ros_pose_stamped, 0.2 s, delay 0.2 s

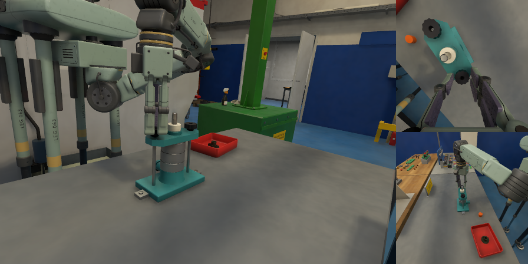R 612 -203 162, 0 0 -100, 70 -71 0, 37. Base. Camera 899 -559 273, -44 86 -27, 88 47 7
pose: {position: {x: 0.6119, y: -0.2025, z: 0.1623}, orientation: {x: 0.925, y: 0.381, z: 0.001, w: 0.000}}
gripper: {position: 0.0366}
base: {forward: 0.0000, left: 0.0000, turn_left: 0.000}

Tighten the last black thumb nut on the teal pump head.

pose: {position: {x: 0.6119, y: -0.2025, z: 0.1623}, orientation: {x: 0.925, y: 0.380, z: 0.000, w: 0.000}}
gripper: {position: 0.0000}
base: {forward: -0.0001, left: 0.0000, turn_left: 0.000}
